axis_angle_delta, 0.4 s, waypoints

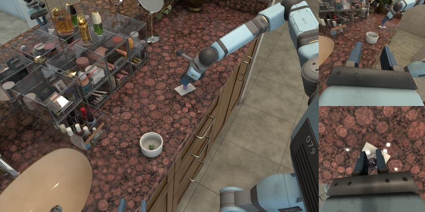R 462 -542 60, 50 -11 -86, -21 -98 0, 22. L 595 76 139, 2 -100 0, -100 -2 0, 48. Camera 487 326 842, 7 -66 -74, -100 -9 -2

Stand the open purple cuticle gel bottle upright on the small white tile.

right rotation: 0.25 -0.36 0.90 0.4; gripper: 5.2
left position: 0.0 0.0 0.0; rotation: 0.06 -0.21 0.98 0.8
